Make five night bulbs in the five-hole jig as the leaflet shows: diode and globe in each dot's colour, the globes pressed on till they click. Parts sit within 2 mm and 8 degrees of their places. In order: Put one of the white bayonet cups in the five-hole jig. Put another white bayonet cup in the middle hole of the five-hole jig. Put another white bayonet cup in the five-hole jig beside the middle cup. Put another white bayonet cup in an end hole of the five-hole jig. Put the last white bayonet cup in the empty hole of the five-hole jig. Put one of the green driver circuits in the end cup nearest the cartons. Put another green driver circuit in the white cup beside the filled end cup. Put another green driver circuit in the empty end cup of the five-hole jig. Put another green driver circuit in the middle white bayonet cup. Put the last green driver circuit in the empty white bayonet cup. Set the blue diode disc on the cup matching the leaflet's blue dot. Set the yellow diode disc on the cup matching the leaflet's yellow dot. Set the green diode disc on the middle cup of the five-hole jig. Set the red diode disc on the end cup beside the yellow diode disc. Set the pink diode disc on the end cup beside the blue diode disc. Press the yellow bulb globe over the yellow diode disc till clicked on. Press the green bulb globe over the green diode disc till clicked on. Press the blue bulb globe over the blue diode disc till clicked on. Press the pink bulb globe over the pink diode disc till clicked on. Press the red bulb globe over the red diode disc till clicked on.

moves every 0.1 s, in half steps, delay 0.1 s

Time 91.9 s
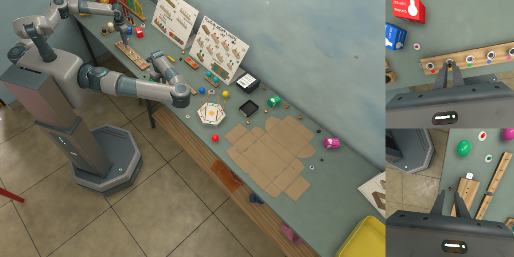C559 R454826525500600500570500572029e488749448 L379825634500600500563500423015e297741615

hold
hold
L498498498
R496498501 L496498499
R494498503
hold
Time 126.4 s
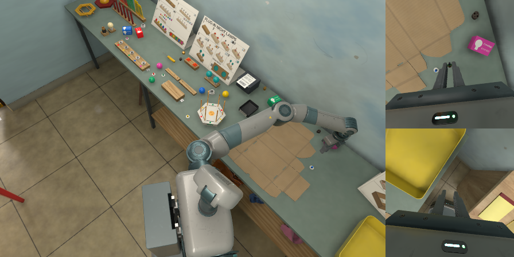C559 R679798233500600500465500406025e614749181 L688820409501600501593499536015e604741416

L417474589
L417476589
L417478589e428484581
L417480589e427486575
L419486587e429488567
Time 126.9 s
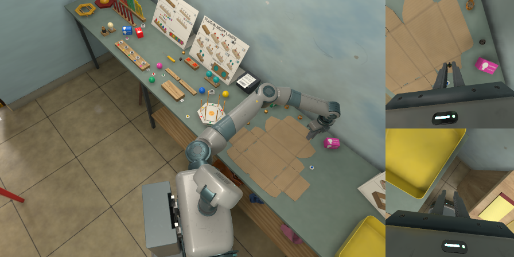C559 R679798233500600500465500406025e614749181 L670815428501600500593499536015e588735438

L422490582e434496560
L434492570e442500548
L447494555e456502535
L468496533e479500516
hold
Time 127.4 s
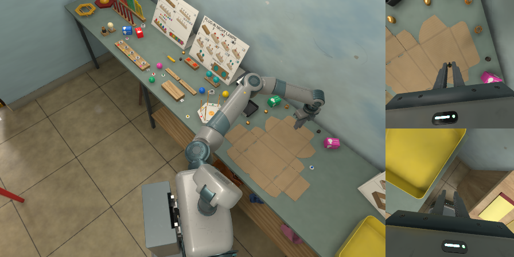C559 R679798233500600500465500406025e614749181 L656813443500600500593500536015e572733451

hold
hold
hold
hold
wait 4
B499503503
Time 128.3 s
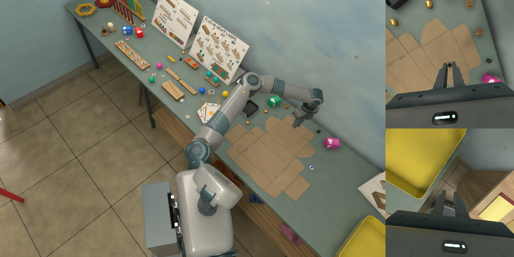C559 R679798233500600500465500406025e614749181 L655813444500600500593500536015e571732452

B497511514
B493523530
B489534545
L494502511 B486543556
B483549564
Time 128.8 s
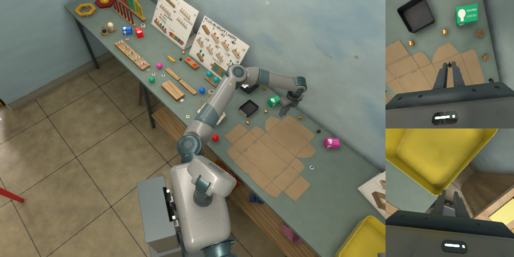C559 R680798262500600501475501403025e619749199 L634813470499600500589500546015e554732466

B482552568
B482551569
B483548565
B485542558
B488534547
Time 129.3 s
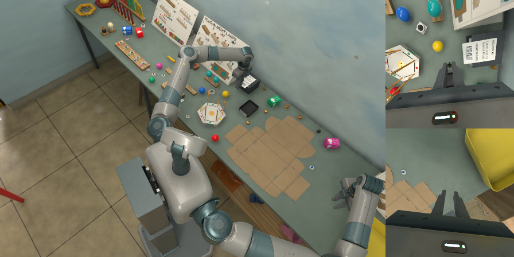C559 R668798333500600500500500400025e626749256 L573814522500600499575500567015e496732498

B492524533
B496513517
B500507510
L503496493 B502513517
B504525531
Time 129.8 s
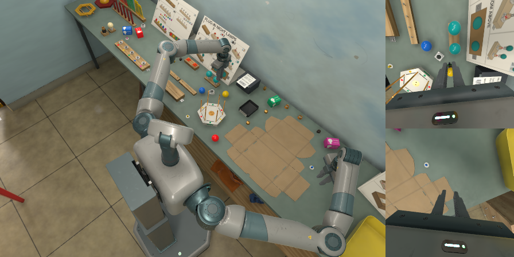C559 R661798357500600500510500400025e625749281 L548813536500600500568500573015e469732507

B506537545
B506547557
B506553565
B506555568
B506554568
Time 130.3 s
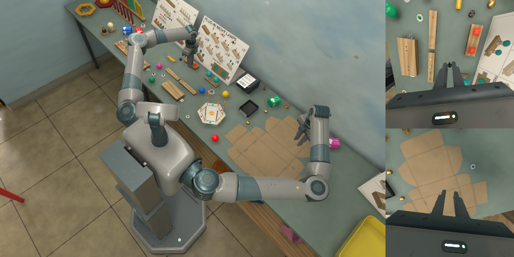C559 R642798417500600500530500405025e623749328 L494814569500600499551500586015e428733522

B506550564
B506543555
B505534543
B503523529
B501510514
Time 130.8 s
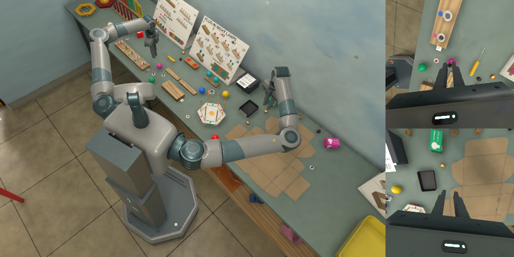C559 R610798470500600499549499413025e609749383 L435814589501600499533500594015e377732530

hold
hold
hold
hold
hold
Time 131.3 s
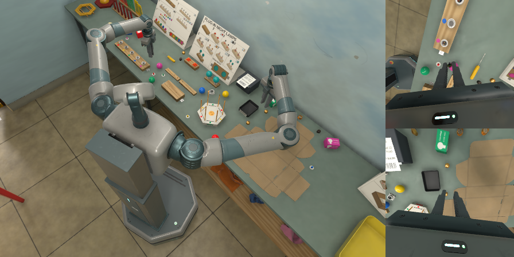C559 R609798472500600500550500413025e607749389 L432813589500600500532500595015e372732530

hold
hold
hold
hold
hold
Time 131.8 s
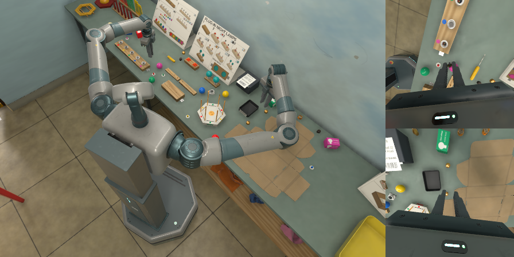C559 R609798472500600500550500413025e607749389 L432813589500600500532500595015e371732530

hold
R512502479500502500500 L490498502500518500500
R531506459500504500500 L481498508500538500500
R550512433500506500500 L468498514500564500500
R563516416500508500500 L461500520500580500500
R571520405500510500500 L454502523502592500500e490514500
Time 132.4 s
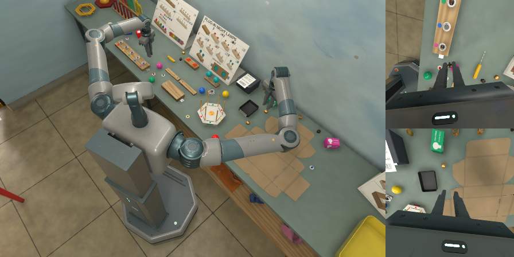C559 R613799467500600500548500412025e608750384 L429813591500600500549500587015e370733530

R577520402500510500500 L452504526502596500500e492512500
R578522399500510500500 L450506526500600500500e494514499
R578524399500510500500 L450510526500600500500e498516502
R578524399500510500500 L450514526500600502500e498516500
R578526399500510498500 L450518526502600502500e498518502
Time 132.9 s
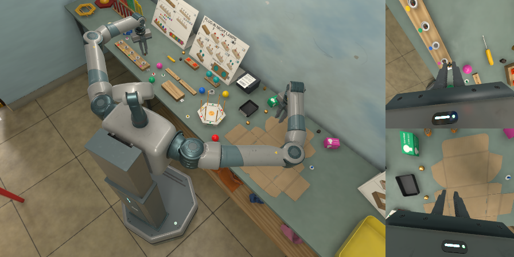C559 R630804447500600500542500409025e610751365 L419815596500600500594500534015e367736529

R576528400500510498500 L450520526502600500500e498520502
R576530400500512498500 L450522526500600500500
R577530402500512500500 L452526526500598500500
R577534402500510500500 L456528525500594500500
R577534402500510500500 L463528519502580500500
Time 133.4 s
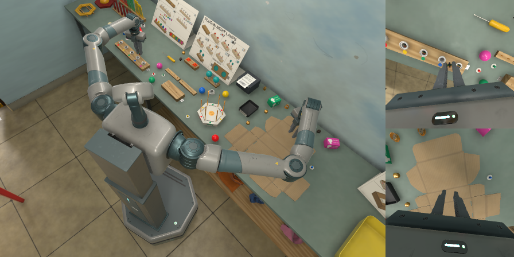C559 R647811426500600500534500406025e608752351 L409819602500600500592500462015e365740529

R577536402500510498500 L470528516502562502500
R576536400500510498500 L479520508502538502500
R575536402500510498500
R573536404500510498500 L496502501500506500500
R568536411500510498500
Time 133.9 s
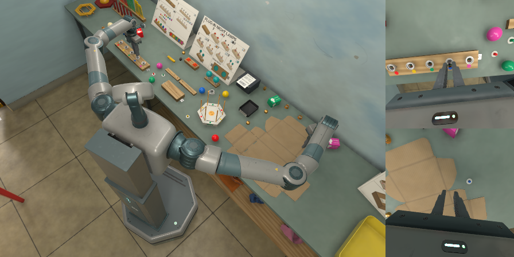C559 R664819405499600500527500404025e607753343 L403825605500600500569501427015e365744529

R557530426
R544524443500506498500
R526512464
R513504481
hold
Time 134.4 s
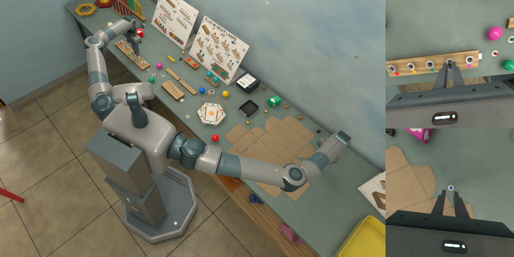C559 R676826391499600500522500402025e606754342 L403825605500600500568500427015e366745529

hold
L498498498
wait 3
L496498499
hold
hold
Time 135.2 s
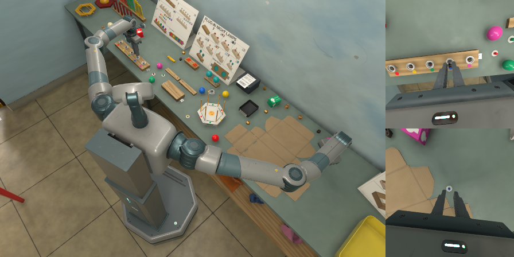C559 R677826390500600500522500402025e606754342 L403825605500600500568500427015e366745529

hold
hold
R496524501 L500510498
R496552503 L500520500
R496570501 L500524500
R498570500 L500520500
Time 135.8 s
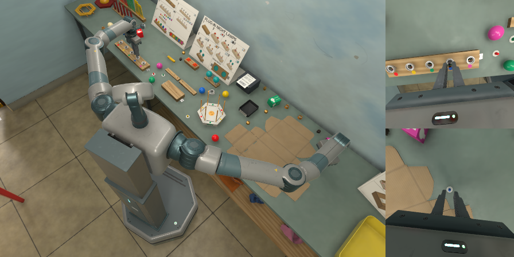C559 R677831390500600500522500402025e606756343 L403827605500600500568500427015e366745529

R498550498e500510510
R498528498 Le508498500
R498510498
hold
hold
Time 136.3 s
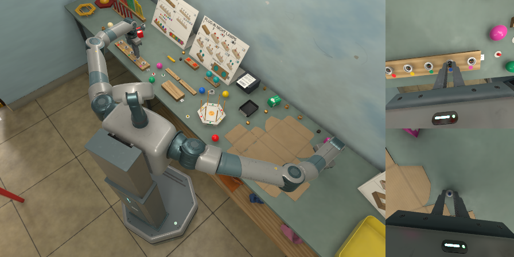C559 R677840390500600500522500402025e607758344 L403829605500600500568500427015e366746530

hold
R498496500500500500475
hold
hold
L498500498
hold
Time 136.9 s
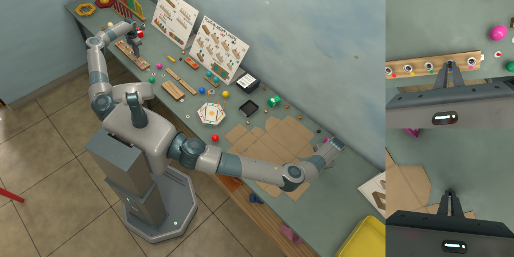C559 R677840391500600500522500402009e607758344 L403829605500600500568500427015e366746530

hold
R498496498
R498492498
R498486498
R498470498
R498454498
R498446498
